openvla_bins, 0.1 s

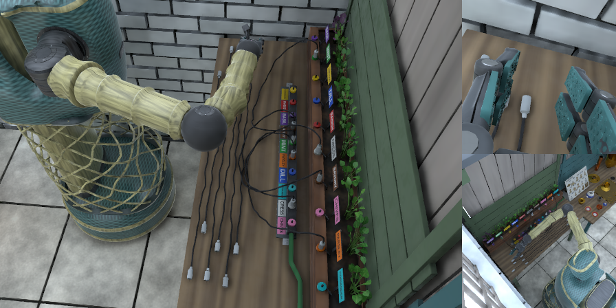R 82 -423 1668, 11 -36 93, 99 12 -7, 50. Base. Camera 1246, 0 -57 -82

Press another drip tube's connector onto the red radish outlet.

128 133 135 134 126 125 113 128 128 128
